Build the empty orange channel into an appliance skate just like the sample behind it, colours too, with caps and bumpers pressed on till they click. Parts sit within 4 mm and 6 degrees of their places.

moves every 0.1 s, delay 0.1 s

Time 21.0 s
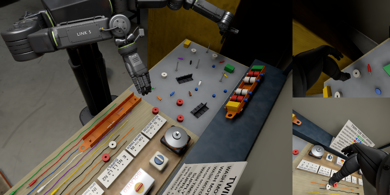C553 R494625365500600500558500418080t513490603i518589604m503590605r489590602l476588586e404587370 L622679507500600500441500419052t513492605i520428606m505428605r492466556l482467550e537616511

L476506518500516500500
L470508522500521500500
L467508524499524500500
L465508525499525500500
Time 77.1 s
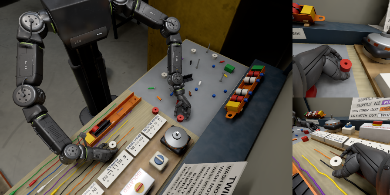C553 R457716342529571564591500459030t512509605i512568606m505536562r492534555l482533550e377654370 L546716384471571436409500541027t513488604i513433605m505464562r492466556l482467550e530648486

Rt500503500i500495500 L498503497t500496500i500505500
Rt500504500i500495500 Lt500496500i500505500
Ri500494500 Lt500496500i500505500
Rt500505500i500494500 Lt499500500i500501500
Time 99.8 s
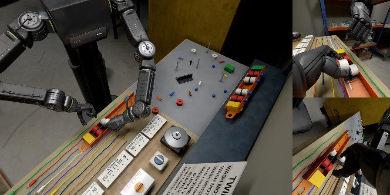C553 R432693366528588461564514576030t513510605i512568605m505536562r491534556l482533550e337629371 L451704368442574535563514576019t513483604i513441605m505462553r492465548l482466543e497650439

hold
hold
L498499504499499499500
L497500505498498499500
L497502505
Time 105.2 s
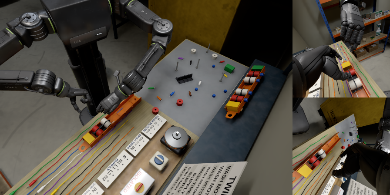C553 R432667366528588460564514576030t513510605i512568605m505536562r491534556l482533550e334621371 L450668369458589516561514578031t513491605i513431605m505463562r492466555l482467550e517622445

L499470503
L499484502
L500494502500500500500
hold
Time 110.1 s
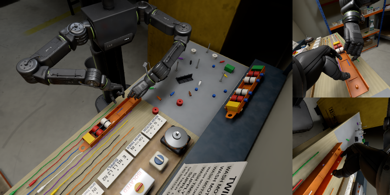C553 R463701402528587460564514576030t513510605i512568605m505536562r491534556l482533550e364654408 L481694406458589517562514577031t513491605i513431605m505463562r492466555l482467550e549652481

hold
Li500499500
Lt500503501i501495501m499500507
Lt500510501i503488501m499495524
Lt500516499i505484499m499473538
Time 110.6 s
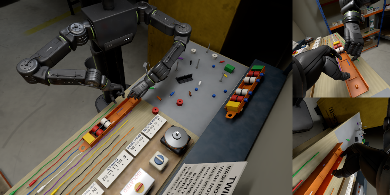C553 R463701403528587460564514576030t513510605i512568605m505536562r491534556l482533550e364654408 L481695406458589517562514577035t513493605i513428606m505464567r492466555l482467550e549652481

Lt500515497i504487498m501455533
Lt500510498i502492498m501458518
Li503496499m501473504
Lm500486500
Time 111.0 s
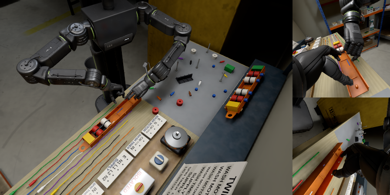C553 R463701403528587460564514576030t513510605i512568605m505536562r491534556l482533550e364654408 L481695406458589517562514577081t513510603i518412604m505420605r492466555l482467550e549652481

hold
hold
L512498502501495500500t500496501i500508501m500506500
L524496502502489499500t500490501i500514501m500512500
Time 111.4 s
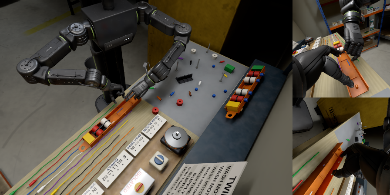C553 R463701403528587460564514576030t513510605i512568605m505536562r491534556l482533550e364654408 L481695406458589517561514578081t512510603i520411604m505411605r492466555l482467550e549652482

L538494503504482498500t500487501i500514501m500512500
R501499502 L547493505505478498500t500487500i500505500m500512500
L552493507505475498500t500496500i500504500m500505500e521474530
L554494509506474498500t500498500i500500499m500501500
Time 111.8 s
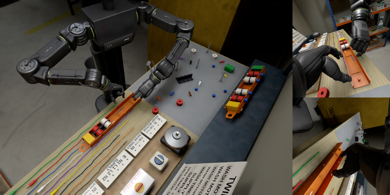C553 R463701403528587460564514576030t513510605i512568605m505536562r491534556l482533550e364654408 L492693407457589513546510588058t513496605i520425605m505426605r492466555l482467550e555646489

L555494510506474497500t500494500i500505500m500502500l501500499
L555495512506474497500t500498500i500502500l501500500
L555495513506474497500t500495500i500504500m500504500
L554495514506474497500t500501500i500499500m500501500e510474530
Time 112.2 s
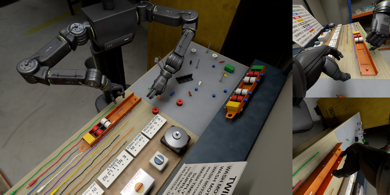C553 R463701403528587460564514576030t513510605i512568605m505536562r491534556l482533550e364654408 L509692409457590506519503598052t513493605i520429605m505428605r492466555l483467550e560638499

L554496515506474497500i500499500e507474527
L554496516506474497500e505474526
L554496517506474497500e503476524
L553497517506474497500
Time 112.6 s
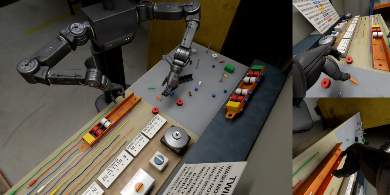C553 R463701403528587460564514576030t513510605i512568605m505536562r491534556l482533550e364654408 L526691413458591499491496600052t513493605i520429605m505429605r492466555l483467550e562630508

L553497518505474497500e504488523
L552497518506473497500e505494522
L553498519506473497500e506501522
L552499520506473497500e506504521
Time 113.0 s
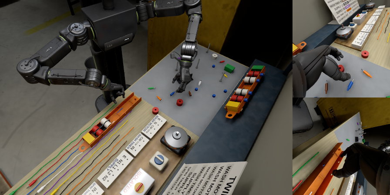C553 R463701403528587460564514576030t513510605i512568605m505536562r491534556l482533550e364654408 L543690418461592493463491592052t513493605i520429605m505429605r492466555l483467550e564627516

L552499520506474497500e505504519
L552498521506474497500e505506517
L552499521506474497500e504505514
L551499522506473496500
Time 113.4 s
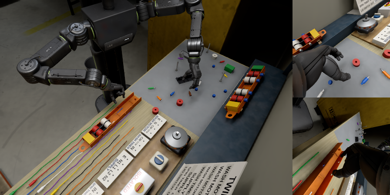C553 R463701403528587460564514576030t513510605i512568605m505536562r491534556l482533550e364654408 L560690424466593489438487577052t513493605i520429605m505429605r492466555l483467550e566628522

L551500522506473496500
L551500523506473496500
L550500523507474497500e502506505
L550501524507474497500
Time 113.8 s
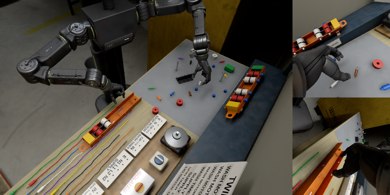C553 R463701403528587460564514576030t513510605i512568605m505536562r491534556l482533550e364654408 L576690431473595486418485555052t513493605i520429605m505429605r492466555l483467550e566629525

L550501525507474497500
L549501525506474497500
L548502526506473497500
L548502527506473497500e499500493
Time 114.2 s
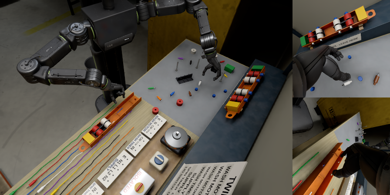C553 R463701403528587460564514576030t513510605i512568605m505536562r491534556l482533550e364654408 L592690438479597485406484529052t513493605i520429605m505429605r492466555l483467550e567630526

L548503527507473497500e498499490
L547503528507474497500
L547503528507474497500
L546504529507474497500
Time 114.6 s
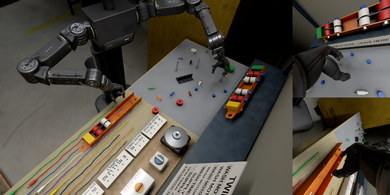C553 R463701403528587460564514576030t513510605i512568605m505536562r491534556l482533550e364654408 L608691447486598486401485500052t513493605i520429605m505429605r492466555l483467550e566631524

L545505530507473497500
L544505532507473496500
L542507534506473497500e498510478
L541507535506474497500e497512476
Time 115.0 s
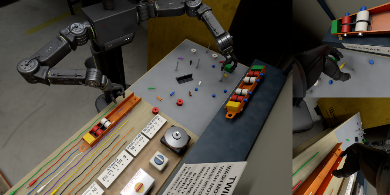C553 R463701403528587460564514576030t513510605i512568605m505536562r491534556l482533550e364654408 L623693456492599490405489471052t513493605i520429605m505429605r492466555l483467550e566633519

L538509537506474497500
L534511539507474497500
L526514542507474497500
L517517543506475497500
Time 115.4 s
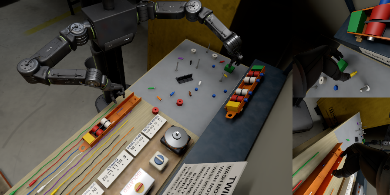C553 R463701403528587460564514576030t513510605i512568605m505536562r491534556l482533550e364654408 L635696468497600495417494444052t513493605i520429605m505429605r492466555l483467550e565638512

L507519536505480497500
L500519526504486498500
L497513515503492499500
L497507507
